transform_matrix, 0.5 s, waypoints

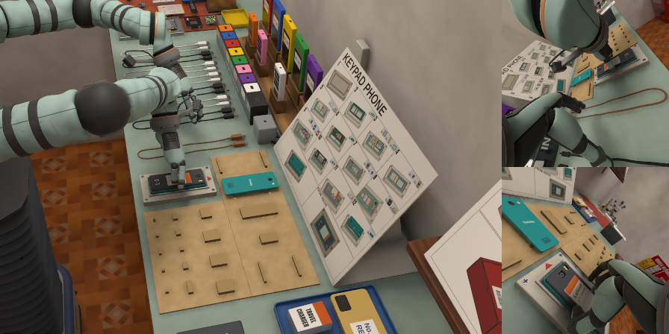R 542 -153 26, 0 -2 -100, 0 -100 2, 31, tips 12 10 91, 12 71 92, 5 36 63. L 583 37 70, 0 0 -100, -57 82 0, 81, tips 13 10 103, 18 -89 104, 3 -90 105. Base. Camera 431 -1106 922, 21 71 -67, 97 -25 4
right matrix: 1.000 -0.002 0.001 0.542 -0.002 -1.000 -0.020 -0.153 0.001 0.020 -1.000 0.026; gripper: 0.031; thumb: 0.012 0.010 0.091; index: 0.012 0.071 0.092; middle: 0.005 0.036 0.063
left matrix: -0.823 -0.569 0.001 0.583 -0.569 0.823 0.000 0.037 0.000 0.000 -1.000 0.070; gripper: 0.081; thumb: 0.013 0.010 0.103; index: 0.018 -0.089 0.104; middle: 0.003 -0.090 0.105
base: 0.000 0.000 0.000

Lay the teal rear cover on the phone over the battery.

right matrix: 1.000 -0.002 0.001 0.590 -0.002 -1.000 -0.016 -0.163 0.001 0.016 -1.000 0.045; gripper: 0.038; thumb: 0.013 0.004 0.095; index: 0.013 0.074 0.096
left matrix: -0.823 -0.569 0.001 0.582 -0.569 0.823 -0.001 0.037 0.000 -0.001 -1.000 0.070
